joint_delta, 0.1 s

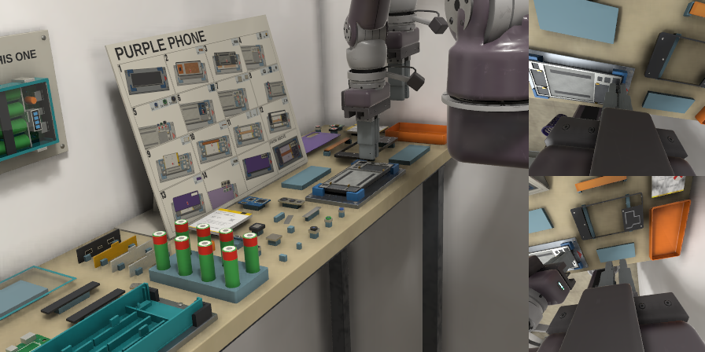R joints 12 18 21 117 0 24 -12, 370 -257 127, -1 0 -100, 0 -100 0, 12. L joints -45 50 10 90 0 30 45, 376 -124 44, 0 0 -100, 0 -100 0, 6. Torso joints 770. Base. Camera -137 954 394, 54 -78 -31, -83 -55 -7

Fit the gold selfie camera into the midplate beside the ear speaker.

L500503500498500499500494 B500500500
